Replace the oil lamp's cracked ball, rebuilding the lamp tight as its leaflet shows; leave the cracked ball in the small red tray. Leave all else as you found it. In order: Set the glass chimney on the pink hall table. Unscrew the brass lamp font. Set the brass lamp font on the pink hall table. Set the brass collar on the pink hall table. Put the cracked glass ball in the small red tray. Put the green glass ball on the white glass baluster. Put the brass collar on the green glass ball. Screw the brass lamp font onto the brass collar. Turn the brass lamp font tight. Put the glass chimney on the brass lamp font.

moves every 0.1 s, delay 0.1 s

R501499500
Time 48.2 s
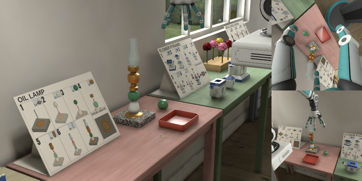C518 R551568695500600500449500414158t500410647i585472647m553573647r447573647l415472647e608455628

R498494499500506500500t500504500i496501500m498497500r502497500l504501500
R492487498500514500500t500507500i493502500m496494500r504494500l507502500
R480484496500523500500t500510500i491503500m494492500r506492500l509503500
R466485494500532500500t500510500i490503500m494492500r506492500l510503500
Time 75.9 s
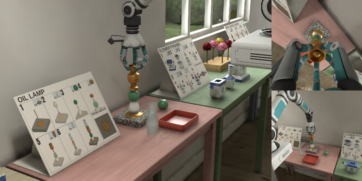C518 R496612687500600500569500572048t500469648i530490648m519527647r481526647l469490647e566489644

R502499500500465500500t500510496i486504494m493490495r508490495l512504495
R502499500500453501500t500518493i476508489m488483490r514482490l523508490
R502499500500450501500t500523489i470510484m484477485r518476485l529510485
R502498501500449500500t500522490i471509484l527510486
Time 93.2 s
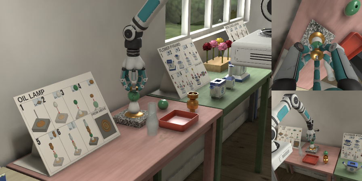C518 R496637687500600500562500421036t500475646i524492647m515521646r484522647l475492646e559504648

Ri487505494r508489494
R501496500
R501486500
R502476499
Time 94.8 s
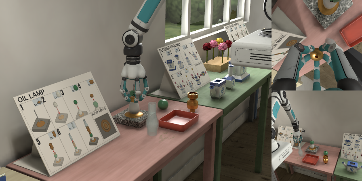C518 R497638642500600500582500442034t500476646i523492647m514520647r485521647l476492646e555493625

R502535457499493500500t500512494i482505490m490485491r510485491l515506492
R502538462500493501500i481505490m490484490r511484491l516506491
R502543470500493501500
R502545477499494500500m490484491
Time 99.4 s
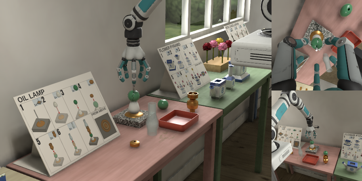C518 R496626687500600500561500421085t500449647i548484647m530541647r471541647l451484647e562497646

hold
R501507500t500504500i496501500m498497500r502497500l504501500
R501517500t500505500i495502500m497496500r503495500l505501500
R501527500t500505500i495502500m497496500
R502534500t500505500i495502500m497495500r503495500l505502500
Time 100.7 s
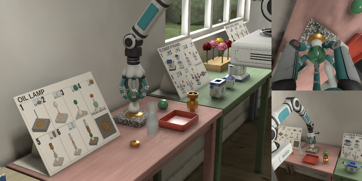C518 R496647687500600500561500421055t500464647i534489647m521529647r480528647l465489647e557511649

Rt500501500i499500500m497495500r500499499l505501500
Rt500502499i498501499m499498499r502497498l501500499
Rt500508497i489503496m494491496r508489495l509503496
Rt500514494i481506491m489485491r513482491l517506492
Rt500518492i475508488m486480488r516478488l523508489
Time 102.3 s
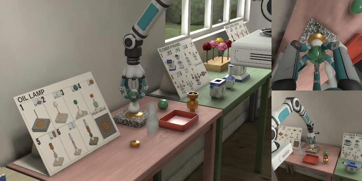C518 R496647687500600500561500421048t500467646i531491646m518526646r482526647l469490646e557511649

R501466500
R501462500i476506489r514479489l521508490
R501460501
R502463500
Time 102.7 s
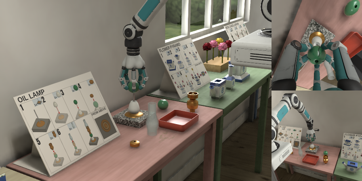C518 R496634687500600500561500421048t500467646i531490646m518526646r482526647l469490646e560502647

R509472498500501500500
R519483496500502499500
R532498493500503499500
R542511490499504500500
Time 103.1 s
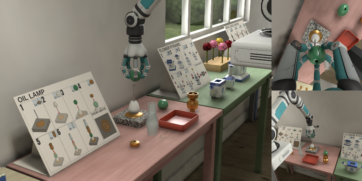C518 R500622686500600500560500420048t500467646i531490646m518525646r482526647l469490646e565492645

R547519489499504500500
R547522489500504500500
R546525489500503500500
R545528489500503500500
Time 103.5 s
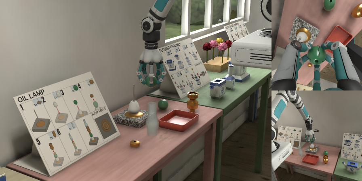C518 R519630682500600500555500417048t500467646i531490646m518525646r482526647l469490646e570486646

R545530490500503500500
R543531490500503499500
R539532491500504499500
R533532492500503500500
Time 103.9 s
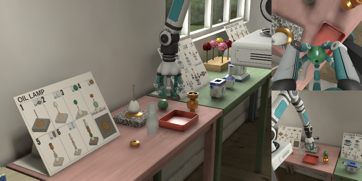C518 R538644677500600500551500414048t500467646i531490646m518525646r482526647l469490646e571488650

R523527494500502500500
R512519497500502500500
R505510499
R502504499
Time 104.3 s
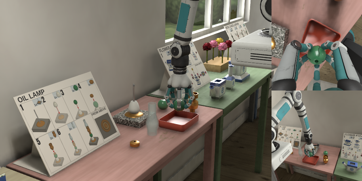C518 R548656675500600499548499412048t500467646i531490646m518525646r482526647l469490646e570496656

hold
R500499500
hold
hold
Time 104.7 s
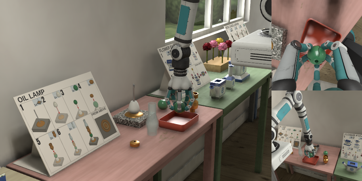C518 R548657675500600500548500412048t500467646i531490646m518525646r482526647l469490646e569497656

hold
Ri476505489r513479489
R501499500
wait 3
R501505500
R501512500
R501519500
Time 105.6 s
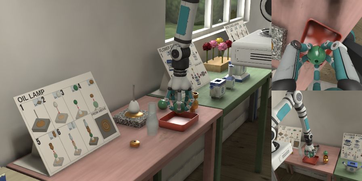C518 R548658675500600500548500412048t500467646i531490646m518525646r481526647l469490646e569498656

R501523500
R501518500
R501510500
R501506500
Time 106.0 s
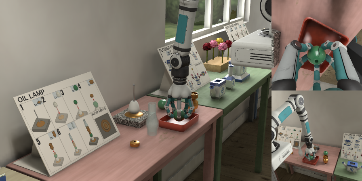C518 R548667675500600499548499412048t500467646i531490646m518525646r481526647l469490646e566506659

R501505500
hold
hold
hold
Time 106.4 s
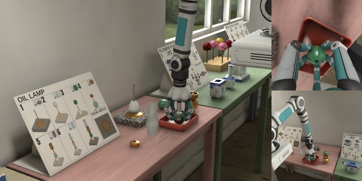C518 R548670675500600500548500412048t500467646i531490646m518525646r481526647l469490646e566508659

hold
Rt500513495i482504493m489486493r510484493l516506493
R501499500500499500500t500505498i493501498m496495498r504494498l506502498
Rt500499500i501500500m501500500r500500501l499500500
R501498500r500501500
R501498500500499500500t500499500m500500499
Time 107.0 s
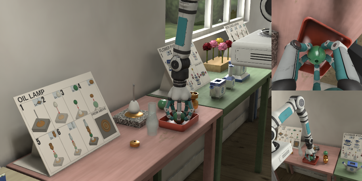C518 R548670675500600500549500413051t500466647i533490647m519527647r481527648l468489646e566508659

Ri500500499m500500499r499500499l499500500
Rt500498499i502499499m501502499r498502499l498499499
R501497500t500493500i506497500m504506500r495506499l493498500
R501489499t500489500i510496500m507510500r493509499l490497500
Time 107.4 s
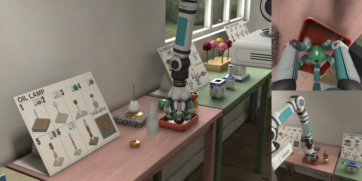C518 R548669675500600500549499413054t500464646i534489646m520527646r480528647l467489646e566508659

R501479500t500489500i511496500m507510500r493510500l489497500
R500471501t500490500i511497500m507509500r493509500l489497500
R500468503i507498500l493498500
R496471515500502500500
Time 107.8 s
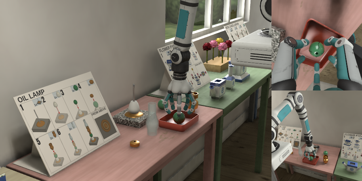C518 R548660675500600500549500413081t500451646i546485646m528539646r472539646l454485646e568501657

R492476529500504500500
R489482540500505500500
R487487545500505500500
R487491547500504500500
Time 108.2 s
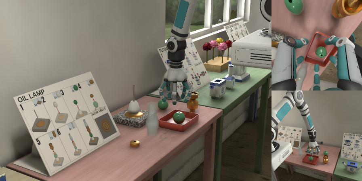C518 R543650689500600500544500410086t500449646i548484646m530541646r470541646l452484646e573495658

R487494548500504500500
R487498548500505500500
R486502547500505500500
R487507543501505500500
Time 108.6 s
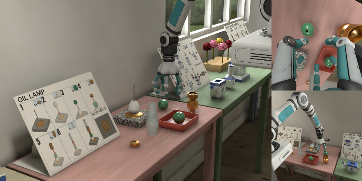C518 R537649710500600499538499407086t500449646i548484646m530541646r470541646l452484646e575501665

R489512537501504501500
R494514524501503501500
R498514511501502500500
R500510502
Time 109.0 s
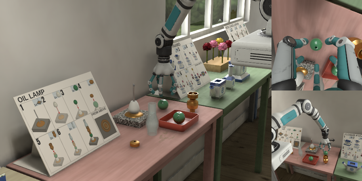C518 R532654724500600499533499405086t500449646i548484646m530541646r470541646l452484646e575514671

R500505499
hold
hold
hold
hold
